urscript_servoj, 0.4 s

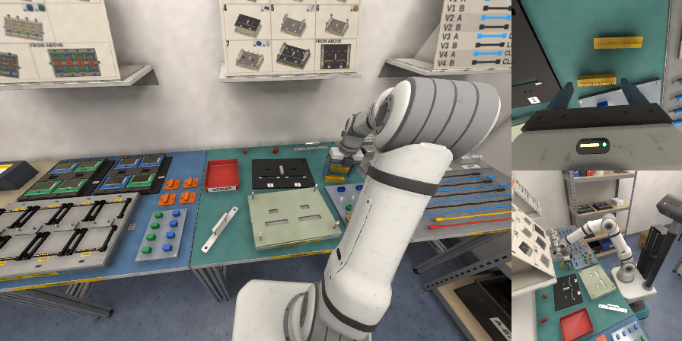R joints 18 21 102 0 57 -16, 544 -158 44, 0 1 -100, -4 -100 -1, 90. Torso joints 312. Base. Camera 6 155 549, 73 4 -68, 6 -100 0
servoj([0.3170, 0.3721, 1.7853, 0.0058, 0.9863, -0.2835])
rq_move(46)
set_torso([0.312])
set_base([0.000, 0.000, 0.0000])

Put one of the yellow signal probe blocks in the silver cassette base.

servoj([0.3166, 0.3990, 1.8106, 0.0065, 0.9331, -0.2852])
set_base([0.000, 0.000, -0.0001])
